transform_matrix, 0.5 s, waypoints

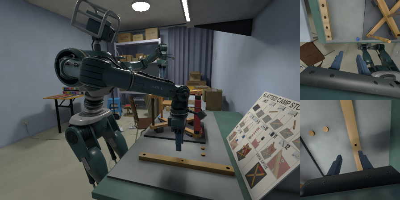R 545 -217 83, 2 0 -100, -2 -100 0, 50. L 341 359 337, 0 0 -100, -24 -97 0, 41. Base. Camera 607 -764 375, -31 93 -19, 95 31 -3
right matrix: 1.000 -0.019 0.017 0.545 -0.019 -1.000 -0.003 -0.217 0.017 0.003 -1.000 0.083; gripper: 0.050
left matrix: 0.970 -0.241 0.000 0.341 -0.241 -0.970 0.003 0.359 -0.001 -0.003 -1.000 0.337; gripper: 0.041
base: 0.000 0.000 0.000

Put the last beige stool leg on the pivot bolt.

right matrix: 1.000 0.009 -0.008 0.559 0.009 -1.000 -0.005 -0.242 -0.008 0.005 -1.000 0.045
left matrix: 0.970 -0.241 -0.001 0.340 -0.241 -0.970 0.003 0.359 -0.002 -0.003 -1.000 0.336
